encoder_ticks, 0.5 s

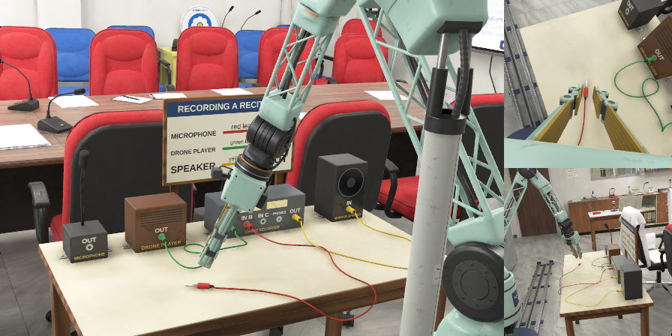R joints -18 28 129 74 16 -114, 637 291 92, 20 35 -92, 87 -49 0, 28. Torso joints 21. Base. Camera -739 888 780, 85 -44 -29, -44 -90 5
1845,2370,3520,2892,2233,752,28,21,0,0,2048

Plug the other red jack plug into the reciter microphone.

1846,2377,3525,2917,2235,713,28,21,0,0,2048
